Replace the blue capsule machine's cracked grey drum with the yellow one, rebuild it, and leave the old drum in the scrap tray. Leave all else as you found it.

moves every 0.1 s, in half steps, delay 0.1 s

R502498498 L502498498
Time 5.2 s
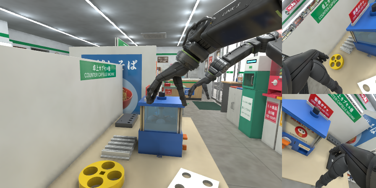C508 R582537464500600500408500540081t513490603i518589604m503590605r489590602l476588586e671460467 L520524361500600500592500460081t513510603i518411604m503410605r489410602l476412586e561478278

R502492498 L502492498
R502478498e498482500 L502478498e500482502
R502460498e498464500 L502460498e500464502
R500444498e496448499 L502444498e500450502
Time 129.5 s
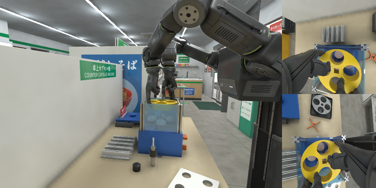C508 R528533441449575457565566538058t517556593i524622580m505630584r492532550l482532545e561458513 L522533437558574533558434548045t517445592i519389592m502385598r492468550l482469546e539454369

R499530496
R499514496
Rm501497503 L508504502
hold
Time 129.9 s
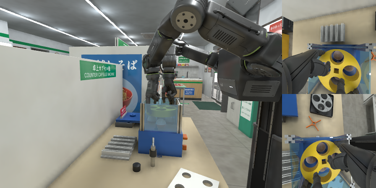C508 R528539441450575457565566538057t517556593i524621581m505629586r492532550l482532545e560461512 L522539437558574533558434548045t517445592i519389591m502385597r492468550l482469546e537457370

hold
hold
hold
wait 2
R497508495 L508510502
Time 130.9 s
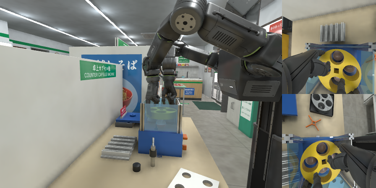C508 R528542441450575457565566539056t517556593i524621582m505629586r492532550l482532545e559463511 L522542437558575533558434548045t517445592i519389591m502385597r492468550l482469546e536459371

R497520495 L507520504
R497514497m501498502 L508516502
hold
hold
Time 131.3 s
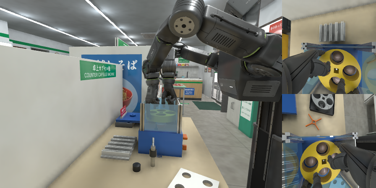C508 R528546441450575457565566539056t517556593i524621582m505629586r492532550l482532545e558464511 L522545437558575533558434548045t517445592i519389591m502385597r492468550l482469546e535461371

R499500496
hold
hold
R499512496 L507512504
R497524497 L507524504
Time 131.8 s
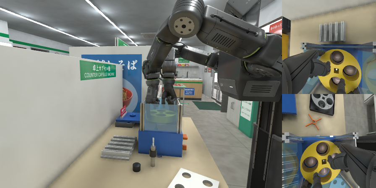C508 R528546441450575457565566539056t517556593i524621582m505629586r492532550l482532545e558465511 L522546437558575533558434548045t517445592i519389591m502385597r492468550l482469546e535461371

R497534497e490518492 L507534504e485536501
R497536497m502498502e490518492 L507538504e482548496
R497536495e488520489 L508538502
R499534496e490520492 L508534502i499504503m502506504
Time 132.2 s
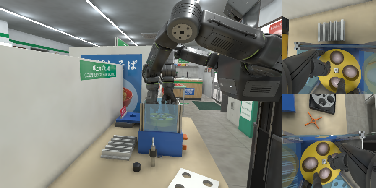C508 R528551441450575457565566538056t517556593i524621582m505629586r492532550l482532545e556467510 L522551437558575533558434548045t517445592i519389591m502385597r492468550l482469546e534465371

R499522496i500497504m501498502e493514496 L507524504
Re495508495
hold
hold
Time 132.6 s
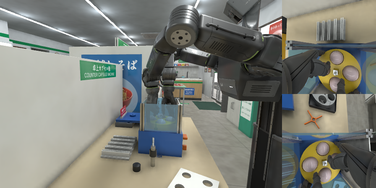C508 R528555441450575457565565539056t517556593i524620582m506629586r492532550l482532545e555469509 L522555437558575533558434548045t517445592i519389591m502385597r492468550l482469546e533468371

R497502497m501498502 Lm501506504
hold
Li501496496m500492494
Li502497497
Li502497497m501492493
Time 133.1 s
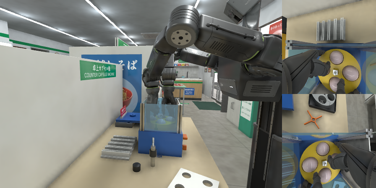C508 R528555441450575457565565539055t517556593i524620583m506628587r492532550l482532545e555469509 L522555437558575533558434548048t517445592i519387589m502381595r492468550l482469546e533468371

Ri500497503 Li502497497m501493493
Li502497497m500495495
Ri500497503m502499501 Lt500500501i502497497m500498498
Ri500497503 Li502497497m500499499
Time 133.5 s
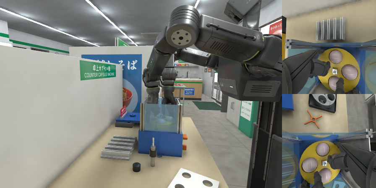C508 R528555441450575457565565538055t517556593i524619583m505628588r492532550l482532545e555469509 L523555438558574533558434548054t517445592i521384587m503373587r492468550l482469546e533469372

Li500497497
Ri500497504 Lt500500499i500497497m500499499
Li500497497
Li501498497m501499499
Li501498497
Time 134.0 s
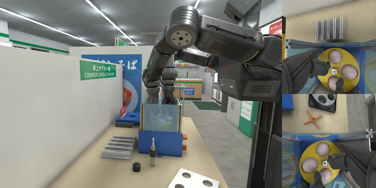C508 R528555441450575457565565538055t517556593i524619583m506628588r492532550l482532545e555469509 L523555438558574533557433547056t517445592i522380583m503372586r492468550l482469546e532469372

Li501500499
Li500500501
hold
Rm503499500
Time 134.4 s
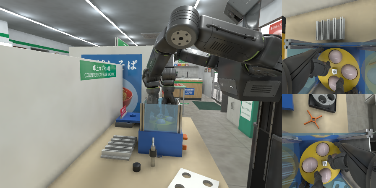C508 R528555441450575457565565538055t517556593i524619584m506627588r492532550l482532545e555469509 L523555438558574533557433547057t517445592i523379581m504371586r492468550l482469546e532469372

L500500498
L499500496i500500499
hold
Li500500499
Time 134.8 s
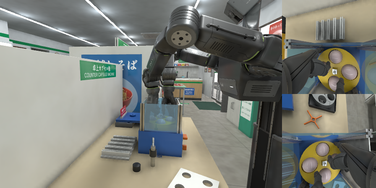C508 R528555441450575457565565538055t517556593i525619584m506627588r492532550l482532545e555469509 L523555438558574533557433547057t517445592i522380581m504371586r492468550l482469546e532469371

L500500498
Li500500501
hold
Ri500500499m496503497
Ri500501499m494503497
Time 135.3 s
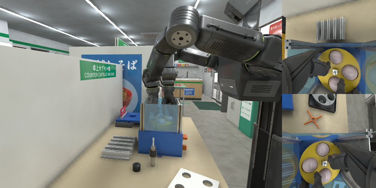C508 R528555441450575457565565538055t517556593i525619584m506627588r492532550l482532545e555469509 L522555437558574533557433547057t517445592i522379581m504371586r492468550l482469546e532469371

Ri500502498m493503496 Li500499499
Ri501498502m495502496
Rm501502498
Ri501497504m504499501 Li500499499
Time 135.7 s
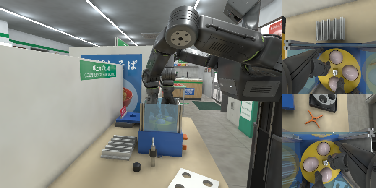C508 R527555441449575457565566538057t517556593i525621581m499631584r492532550l482532545e555469509 L522555437559574533557433547057t517445592i522378581m504371586r492468550l482469546e532469371

Rm504498503
Li500499499
hold
Ri500496504
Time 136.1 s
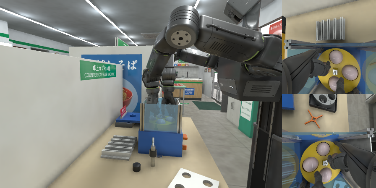C508 R528555441449575457565566538056t517556593i525621581m503629585r492532550l482532545e555469509 L522555437558574533557433547058t517445592i522378579m504371586r492468550l482469546e532469371

Ri499496505
Ri499497504
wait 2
Ri499496505
R502496498500498500500 L504494501
R507488504500496498500 L510486502498496502500
R511470506i500496504 L511466505497496503500
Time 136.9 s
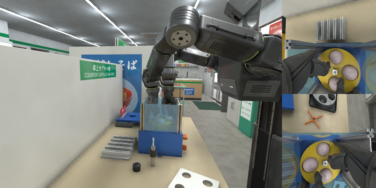C508 R528555441450575457565566538056t517556593i524620583m503629586r492532550l482532545e555469509 L522555437558574533557433547058t517445592i522378579m504371586r492468550l482469546e532469371

R509446506500496498500i501497503 L510442502
R508420502i501500500 L506414501
R504398499i500503497e530450515 L504396499
R502382498i499503496e534444514 L502384500e524448483
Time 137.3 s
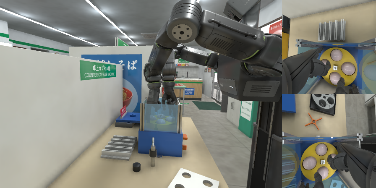C508 R529547442451576456565565540054t517556593i525617586m503629586r492532550l482532545e558466512 L524547438557575533557435549058t517445592i522378579m504371586r492468550l482469546e534464370

R502376498i498503497e536444512 L502380498e526446485
R502386498i498503497e530454511 L504390501e526448492
R502406500 L504410501e527452500
R502436500i500502497 L502438500e521462505
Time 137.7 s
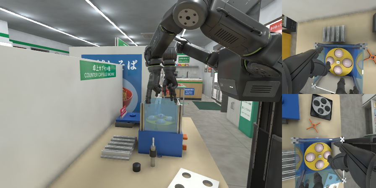C508 R529528442451575456564565540056t517556593i523620582m503629586r492532550l482532545e564456514 L524528438556575534558435549058t517445592i522377579m504371586r492468550l482469546e539454367

Le513478505
R500486498i500499500
Ri500499501
L502498498
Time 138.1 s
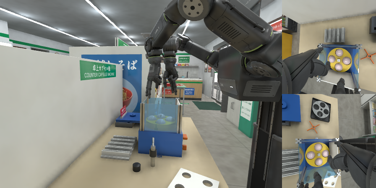C508 R529520442452576456565565540057t517556593i523621580m503629586r492532550l482532545e566453514 L524520438557575534557435549058t517445592i522377579m504371586r492468550l482469546e542449368

hold
hold
hold
R502500498
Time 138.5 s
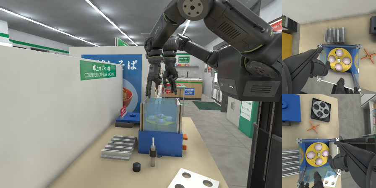C508 R529519442452576456565565540056t517556593i523621581m503629586r492532550l482532545e566453514 L524520438557575533557435549058t517445592i522377579m504371586r492468550l482469546e542449368

R502502498 L504500501
hold
R502500498
hold
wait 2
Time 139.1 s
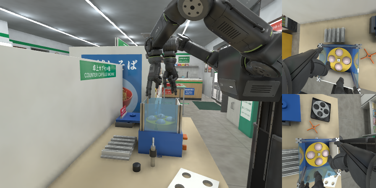C508 R529520442452576456565565540056t517556593i523621581m503629586r492532550l482532545e566453514 L524520438557575533557435549058t517445592i522377579m504371586r492468550l482469546e542449368

R503500515498512498500t498484507i499485513m502478516r500501504l500501504 L501500488503510505500t498515508i498509510m500518514r499503513l501503510
R503500533495526493500t495456512i497449524m502444520 L499500475506524510500t495544512i495541526m500547519r498485543l500494533
R504498558490542488500t496458510 L499500459509540514500i496543523m500547515r497462550l495466544
R504498575487554483500m501467504e538514560 L498502446510552519500i498536512r498461534l494458532
R506498583488560479500i499488501m500486499r500501501l501500501 L499502440512560521500i499520503m500512501
